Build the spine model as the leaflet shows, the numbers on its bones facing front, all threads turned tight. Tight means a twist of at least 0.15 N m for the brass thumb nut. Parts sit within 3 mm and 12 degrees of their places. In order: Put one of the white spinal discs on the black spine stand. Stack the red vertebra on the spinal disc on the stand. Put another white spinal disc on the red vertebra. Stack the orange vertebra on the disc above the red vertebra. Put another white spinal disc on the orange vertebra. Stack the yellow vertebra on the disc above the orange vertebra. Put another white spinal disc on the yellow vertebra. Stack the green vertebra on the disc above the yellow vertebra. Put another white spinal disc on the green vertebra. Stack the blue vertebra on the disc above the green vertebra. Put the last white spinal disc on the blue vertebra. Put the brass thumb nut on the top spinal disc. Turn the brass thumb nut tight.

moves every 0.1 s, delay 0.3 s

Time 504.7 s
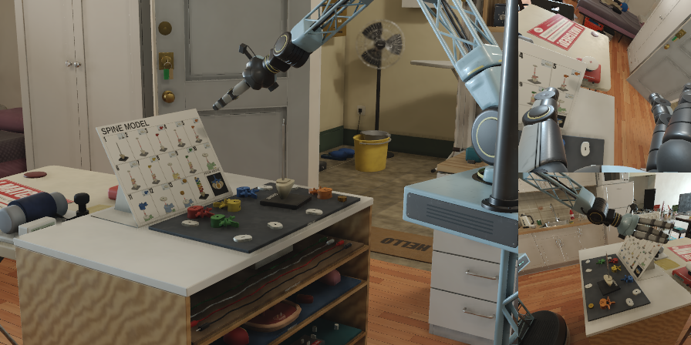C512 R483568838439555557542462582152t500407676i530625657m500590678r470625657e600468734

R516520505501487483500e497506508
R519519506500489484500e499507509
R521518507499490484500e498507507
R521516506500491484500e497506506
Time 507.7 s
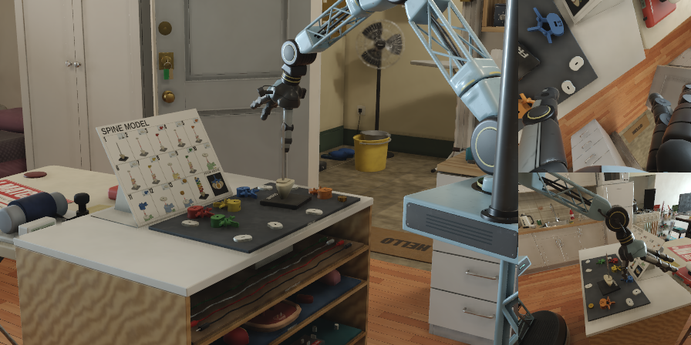C512 R514597847475592531464461585152t500407676i530625657m500590678r470625657e597483744

R496531480493525508500t500508500m500492500
R496536478492529509500t500510500m500490500
R496537478492530509500t500511500m500490500
R496535480492527509500t500509500m500490500
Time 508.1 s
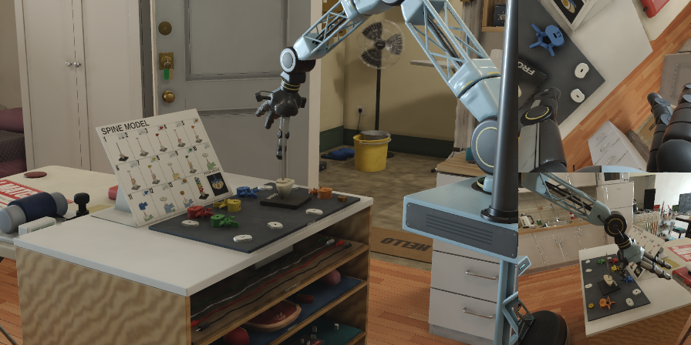C512 R513607841476592530491467594149t500412676i530625657m500585678r470625657e592483742

R496529484494523508500t500507499m500489499
R497523492496515505500t500506499m500489499
R496519498498507502500t500506500m500489500
R497511501t500507500m500490500
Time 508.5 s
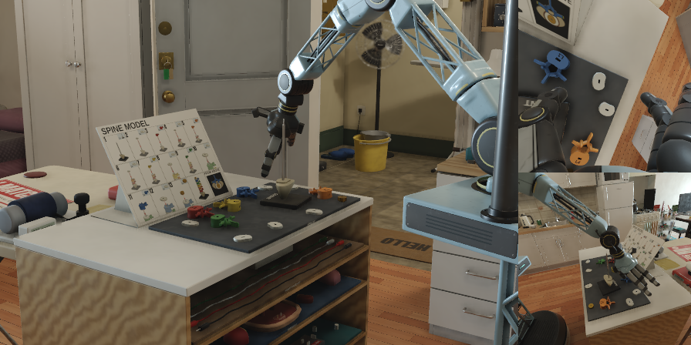C512 R511623832476592529537481591122t500424676i530625657m500570678r470625657e584486739

R499503500500500501500t500508500m500489500
Rt500509500m500489500
R501499500500500500500t500509500m500489500
Rt500509500m500488496
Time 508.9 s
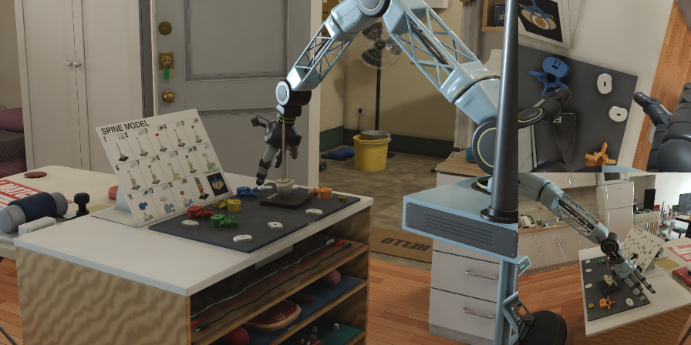C512 R510627832475592529541482590105t500430676i530625657m500559678r470625657e581489740

Rt500509500m500488491
Rt500509499m500488486
Rt500509500m500490486
Rt500509499m500496492
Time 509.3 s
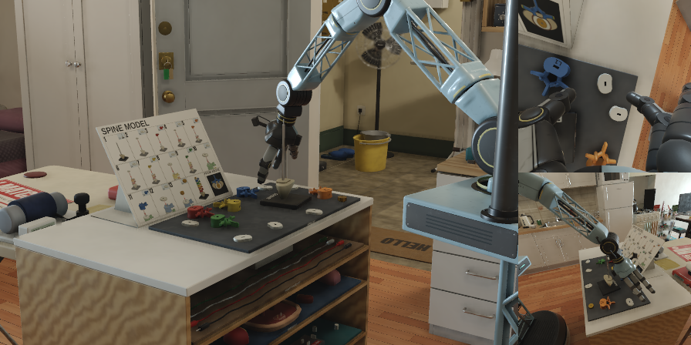C512 R510626832475592529541482590081t500440676i530625657m500544674r470625657e581489739

R499501501498500499500t500510495m500496495
R498503503496501497500t500511490
R495506506493502494500t500511486m500498499
R493508508489503491500t500510487
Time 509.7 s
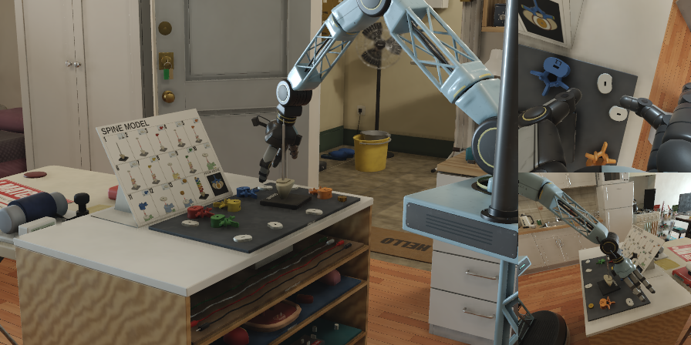C512 R510627832476593528541484590058t500452674i530625657m500534661r470625657e581489740

R493511509487504489500t500503493
R493514510487504488500t500501496
R494517508489503489500t500500498
R494519506491502492500t500502499
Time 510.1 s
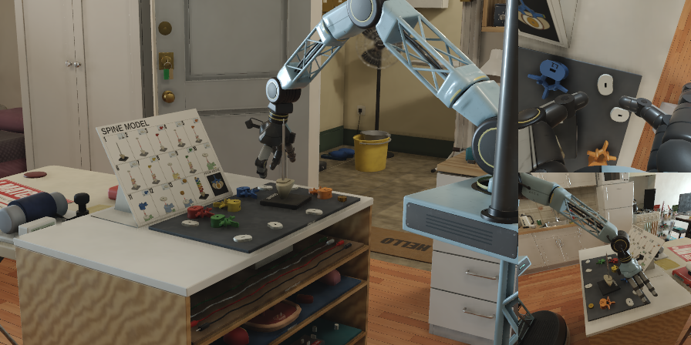C512 R508631835491599512544493590046t500463660i530625657m500533660r470625657e574500745

R497517504495501496500t500500503i500499501m500497499r500499501
R499514502t500499502i500500499m500500501r500500499
R501509500500500500500t500500501i500500499m500499500r500500499
R500506500t500502498i500501499m500501500r500501499
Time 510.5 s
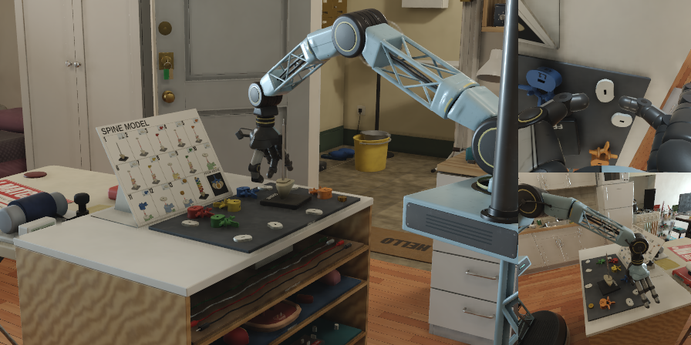C512 R506638837501600502546498589045t500464658i530624657m500532660r470625657e567517752

hold
Rm500501500
hold
hold
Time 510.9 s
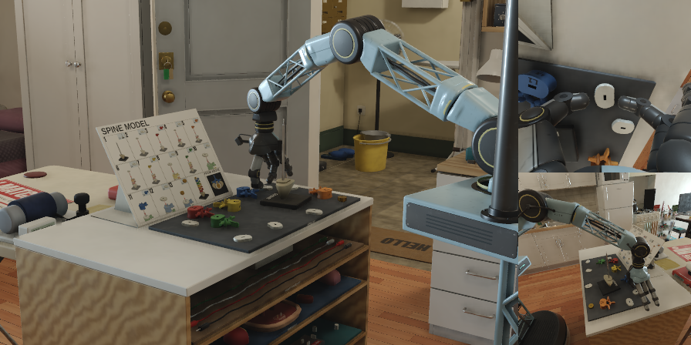C512 R506641837501600502546498589044t500464658i530625656m500532660r470625656e566519753

hold
R500501500
R500502500
R500502500
R501502500
hold
R500502500
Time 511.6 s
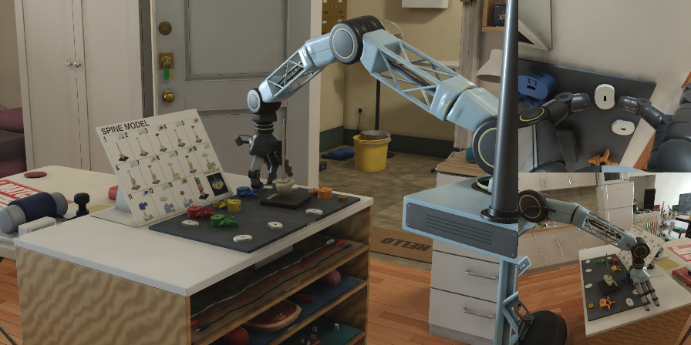C512 R506641837501600502546498589044t500465658i530625657m500532660r470625657e566519753

R500502500
R500502500
R500502500
R500502500
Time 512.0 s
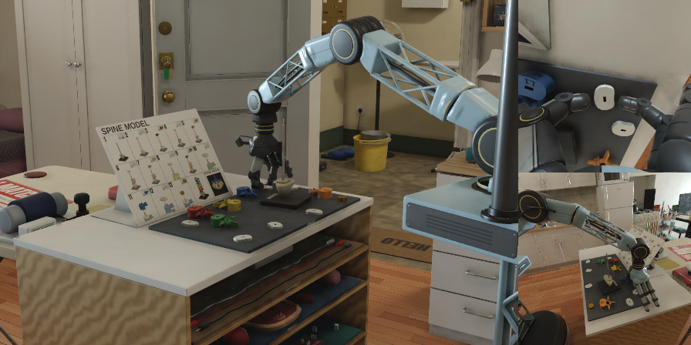C512 R506642837501600502546498589044t500465658i530625657m500532660r470625657e566520753

R500502500
hold
R500501500
R500502500
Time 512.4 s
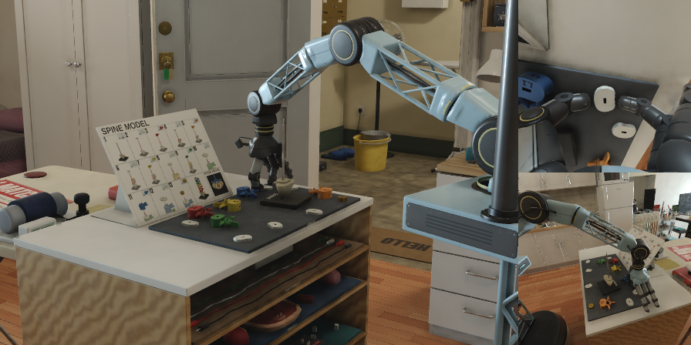C512 R506643837501600502546498589044t500465658i530625657m500532660r470625657e566520753

R500500500
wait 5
Rt500500501
R501498500
R501497500t500503501m500498500
Rt500507500m500495500
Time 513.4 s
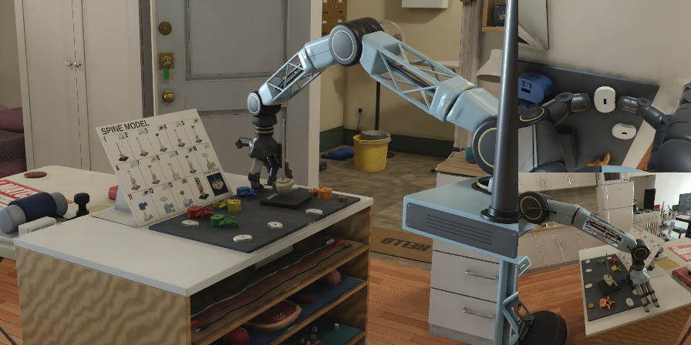C512 R506643837501600502546498589044t500465658i530625657m500532660r470625657e566520753

Rm500491500
Rm500495500
Rt500503500m500495500
Rt500503500m500495500
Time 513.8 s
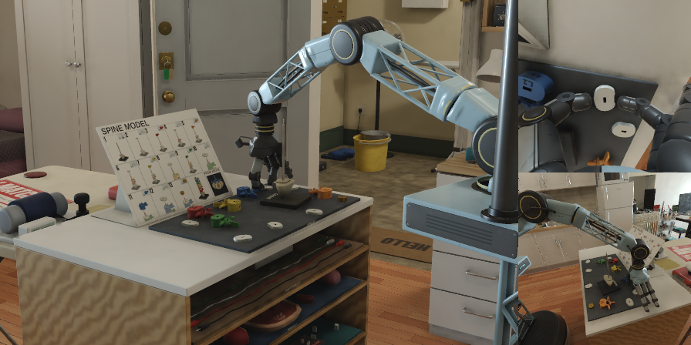C512 R506643837501600502546498589035t500470658i530625657m500528660r470625657e566520753

Rm500496500
Rt500499499i500499501m500498499r500499501
Rt500501498i500495504m500496497r500495505
Ri500493506r500493506
Rt500504499i500493506m500495499r500493506
Ri500492506m500495499r500495504
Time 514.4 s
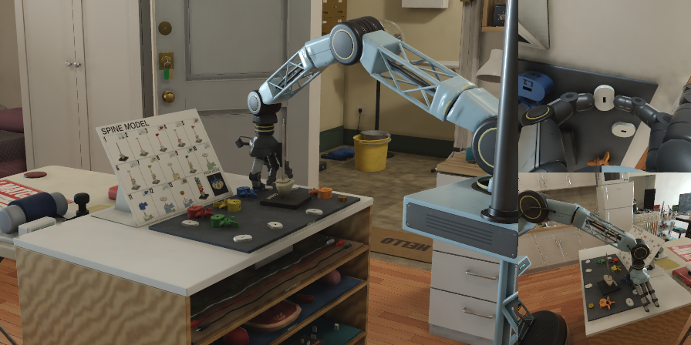C512 R506642837501600502546498589029t500472658i530624658m500523660r470624658e566520753

Rt500504499i500493505m500494499r500495504
R500500500i500493505m500493498r500495504
R500496499t500505498i500492505m500492497r500494504
R500489499501501501500t500506498i500492505m500491497r500495503
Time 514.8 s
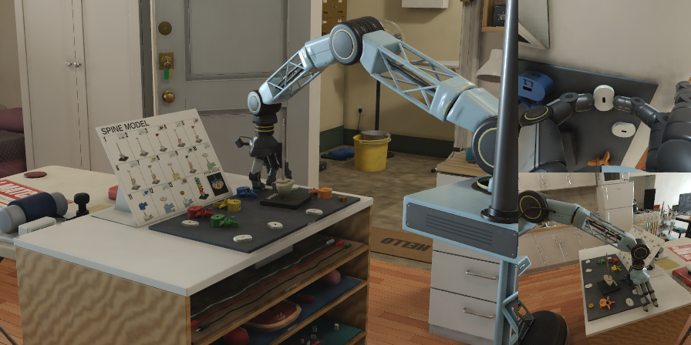C512 R506642837501600502546498589028t500472658i530616664m500523660r470617663e566520753

R501475496503505503500t500507497i500492505m500490496r500496503
R501463491504510505500i500492505r500493504
R501456486506516508500t500507497i500493504m500489495r500492505e504454465
R502456482507520511500r500496503e505449457
